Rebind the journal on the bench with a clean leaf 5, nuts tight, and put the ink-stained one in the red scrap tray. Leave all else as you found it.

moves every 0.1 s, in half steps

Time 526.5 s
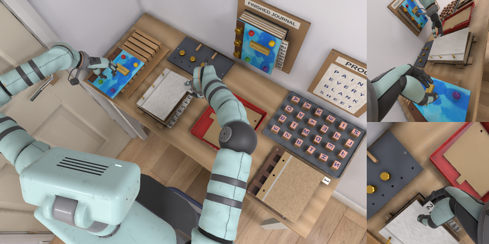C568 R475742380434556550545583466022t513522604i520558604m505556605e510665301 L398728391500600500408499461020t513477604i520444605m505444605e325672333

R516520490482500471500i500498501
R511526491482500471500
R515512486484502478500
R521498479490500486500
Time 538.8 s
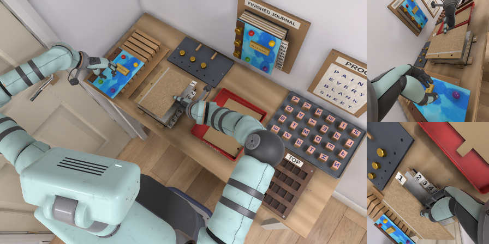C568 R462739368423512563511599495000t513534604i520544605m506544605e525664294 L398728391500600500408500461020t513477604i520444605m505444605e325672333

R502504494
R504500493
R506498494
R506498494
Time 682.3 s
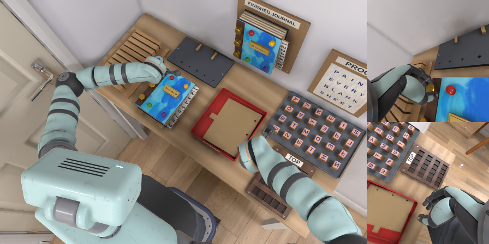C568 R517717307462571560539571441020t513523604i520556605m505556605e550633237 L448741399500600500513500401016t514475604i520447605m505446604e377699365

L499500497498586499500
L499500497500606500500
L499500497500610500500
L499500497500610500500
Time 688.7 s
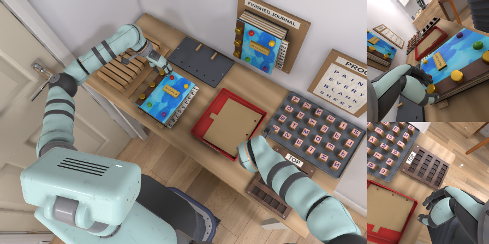C568 R517717307462571560539571441020t513523604i520556605m505556605e550633237 L447741399498600500404498527026t515480604i520443605m506441605e371698364

L501496498501390498500
L501498496501390498500t498500500i500498500
L501498496501392498500
L499496496501392498500
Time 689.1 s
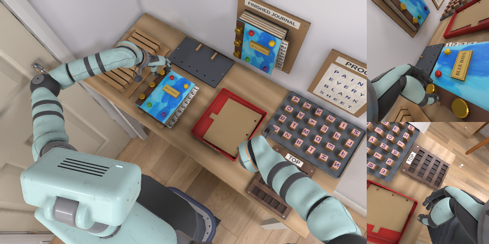C568 R517717307462571560539571441020t513523604i520556605m505556605e550633237 L447742399499600499410498457027t513481604i520441605m506441605e359692361

L501496498501390498500
L500496500501390498500
L501496498502390501500t500497500i500502500m500503500
L501496498502390501500t500495500i500504500m500505500
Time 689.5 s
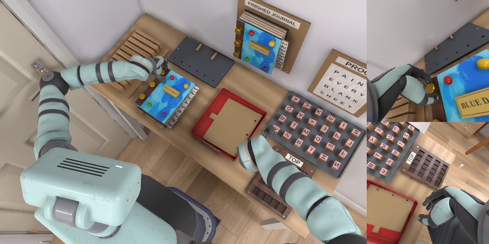C568 R517717307462571560539571441020t513523604i520556605m505556605e550633237 L447742399501600499482499402025t513479604i520442605m506442605e366694364

L501494498502406501500t500495500m500505500
L500496500501482503500t500496500i500504500m500504500
L499498497499564502500t500494498m500504498
L497498497500602500500t502479492i499508497m499510495
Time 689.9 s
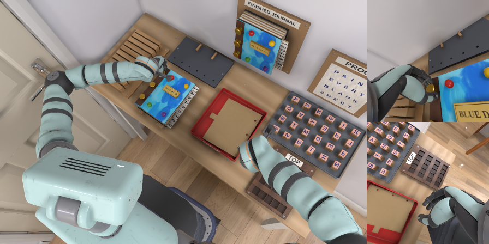C568 R517717307462571560539571441020t513523604i520556605m505556605e550633237 L448742399500600499477499403018t513475604i520445605m506444605e369695364

L497498497500610500500t504469485i498514495m499516492
L498496499500610500500t503472487i498513495m499515493
L500496500498608499500t502473488i497514495m500516493
L500496500499608497500
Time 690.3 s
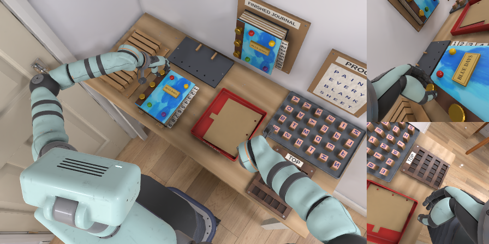C568 R517717307462571560539571441020t513523604i520556605m505556605e550633237 L447742399499600499412498452015t514474604i520446605m505445605e359692361

L500496500499608497500t501475490i498512496m500515494
L502496501501608498500t501477491i499510497m499512495
L503496499499610497500t500480492i499509497m499511496
L503496497498610499500t500482494i499507498m499509497
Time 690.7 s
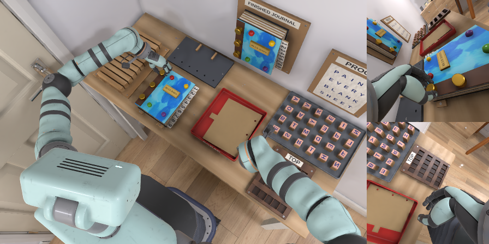C568 R517717307462571560539571441020t513523604i520556605m505556605e550633237 L447742399499600500405499532015t514474604i520446605m505445605e367696363

L503496497500610500500t499485495i499506498
L503496497500610500500m500508497
L503494497498602499500t499489497i499504499m500506498
L501494496500566500500t500496499i500502499m500502499
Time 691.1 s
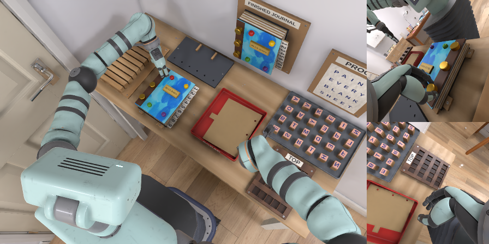C568 R517717307462571560539571441020t513523604i520556605m505556605e550633237 L447742399500600500453500588016t514475604i520446605m505446605e390695367

L502494494500518500500t500501500i500499500m500499500
L502496494499460502500i500499500
L499496496499414502500t499501500i500498500m500498500
L497496497500394500500t499501499i500497500m500497500
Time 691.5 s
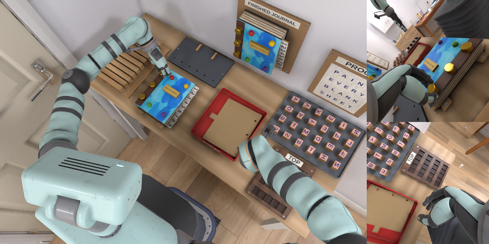C568 R517717307462571560539571441020t513523604i520556605m505556605e550633237 L447742399499600500423499564021t514478605i521444605m505444605e383696366

L499496497501390498500t500501499i500497500m500497500
L499496497501390498500i500499500
L499496497501392498500t500502500e428472484
L501498496501392498500i500499500m500499500
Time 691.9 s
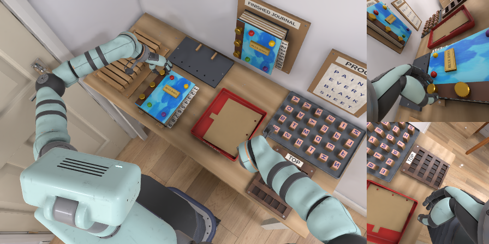C568 R517717307462571560539571441020t513523604i520556605m505556605e550633237 L447741399498600500401498486025t514480604i521443605m505442605e363694362

L501498496499390497500t499501501
L499498496498392499500i499499501
L501496498500392500500
L502496501503390499500
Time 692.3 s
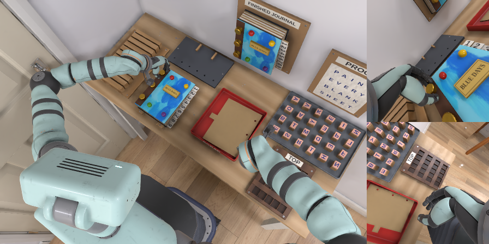C568 R517717307462571560539571441020t513523604i520556605m505556605e550633237 L447742399500600498443498418026t513480605i520441606m505441605e361690362

L500496500503390499500t500497500i500503500m500503500
L500496500502388501500t500494500i500506500m500505500
L500494500501398503500m500505500
L500494500501438503500t500496499i500502499m500502499
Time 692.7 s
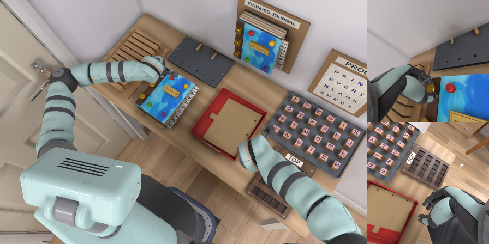C568 R517717307462571559539571441020t513523604i520556605m505556605e550633237 L448741399501600500515499401019t512477605i520446606m505444606e375693366

L499496497501478503500t501487496i499505498m500505498
Lt503481493i499508497m499508496
Lt503479492i499509497m499509496
Lt503478491i498511496m499511495
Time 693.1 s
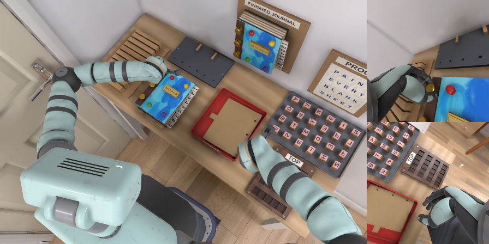C568 R517717307462571560539571441020t513523604i520556605m505556605e550633237 L448742399501600500520500402016t513474604i520446605m505445605e377693366

Lt503477491i498512496
L498496499500524500500t503476490i498513496m500513495
L498496499500568500500m500512495
L498496499500598500500t503477491i498512496m500511496
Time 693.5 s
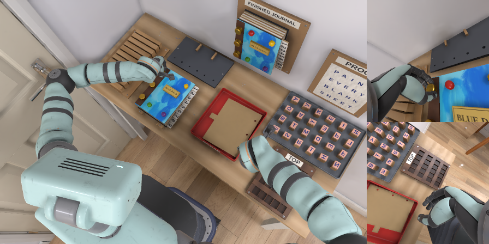C568 R517717307462571560539571441020t513523604i520556605m505556605e550633237 L447742399500600499486499401015t513474604i521447605m504446605e372693365

L499496497500608500500t502479492i498510496m500510496
L499496497500610500500t502482493i498509497m500508497
L499498497498610499500t501484494i498508497
L501496498499610497500t501485495i498508498m501507498
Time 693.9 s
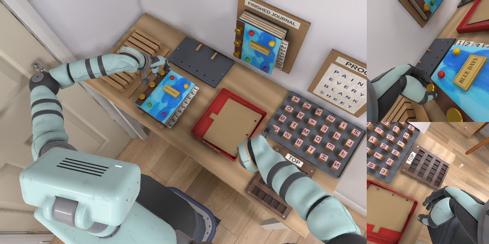C568 R517717307462571560539571441020t513523604i520556605m505556605e550633237 L447742399498600499417498444016t513474604i520446605m504446605e360690362

L500496500499608497500
L500496500501608498500t501484495
L501496498501610498500t500484495m500507497
L501496496501610498500
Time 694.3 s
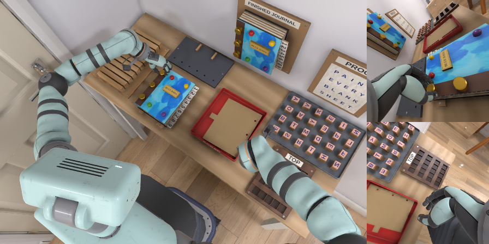C568 R517717307462571560539571441020t513523604i520556605m505556605e550633237 L447742399499600500402500522016t514475604i520446605m505446605e365694363

L503496497500610500500t499486495m500506497
L503496497500610500500t499486496i499507498
L501496496500610500500m500505498
L501496496501586503500t500493498i500504499m500503499
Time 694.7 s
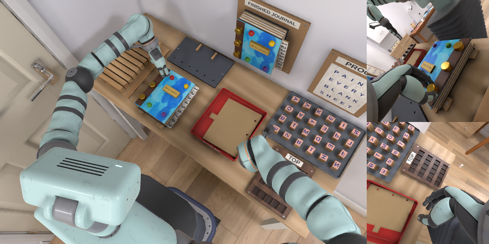C568 R517717307462571560539571441020t513523604i520556605m505556605e550633237 L447742399501600499448501586016t514475604i520446605m505446605e387695367

L501496496501542503500t501500500i499500500m500501500
L501496496501488503500t500501500i500499500m500499500
L499496496501434503500t499501500i500498500m500498500
L497496497501402503500t499501500i500498500m500497500
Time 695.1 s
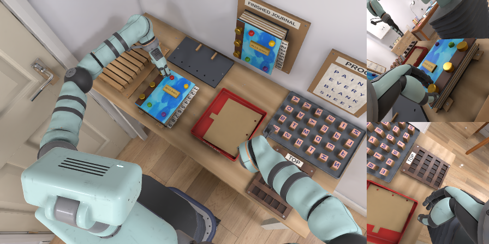C568 R517717307462571560539571441020t513523604i520556605m505556605e550633237 L448742399499600500430499571021t514479605i520445605m505445605e386695367

L497498497500392500500t500501499i500497500m500496500
L497498497500390500500i500497500m500498500e403490482
L499496497500390500500
L499498497500390500500t499501500m500499500
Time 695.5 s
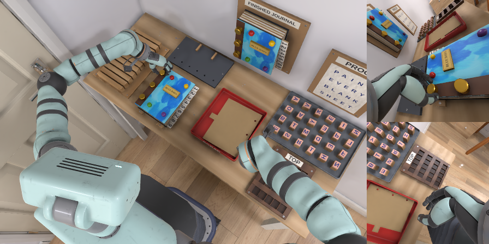C568 R517717307462571560539571441020t513523604i520556605m505556605e550633237 L447742399498600499400498496025t514480604i520442605m505442605e365693363

L499498496501392498500
L500498494503392499500
L501496496500392500500
L502494501501390498500
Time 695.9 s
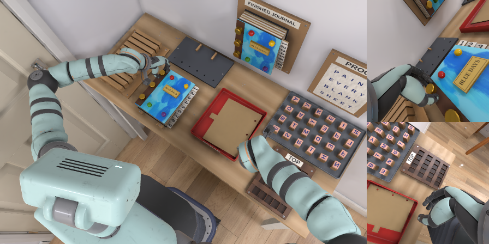C568 R517717307462571560539571441020t513523604i520556605m505556605e550633237 L447742399499600498435498424026t513480604i520441605m506441605e360688362

L502496501503390499500
L500496500502390501500t500496501i500505500m500504501
L500496500501388503500
L501496498501440503500t500496500i500505500m500505500
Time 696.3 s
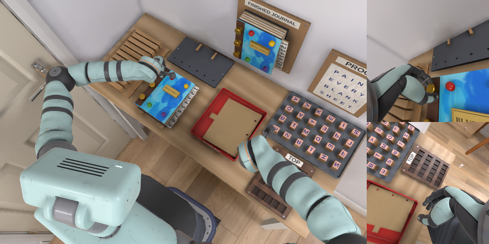C568 R517717307462571560539571441020t513523604i520556605m505556605e550633237 L448742399501600499507499400020t513478605i520445606m506444606e373691366

L499496497501530503500t500496499i500502499m500502499
L497496497499588502500t501487496i499506498m500506497
L497496497500606500500t502479492i499510496m499510495
L497496497501610498500t502477491i498512496m499512495
